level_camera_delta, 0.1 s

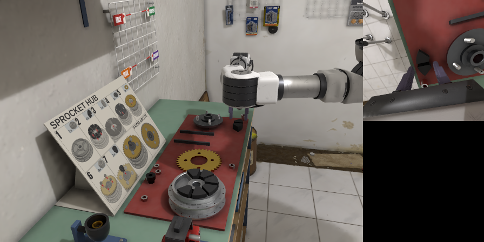R 204 497 1090, 0 100 0, -96 0 29, 49. Base. Camera 558, -2 42 91, 100 5 0

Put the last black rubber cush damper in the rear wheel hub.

R500516500
